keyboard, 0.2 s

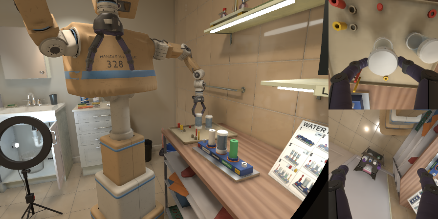R -164 -15 576, 0 100 0, 70 0 71, 126, tips 0 -74 146, 0 74 147. L 260 343 1331, 0 100 0, 90 0 44, 48, tips 0 32 145, 0 -33 146. Base. Camera 1286, 0 22 98, 100 2 0

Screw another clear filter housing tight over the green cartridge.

L> d1 r9 s6 q1 x15
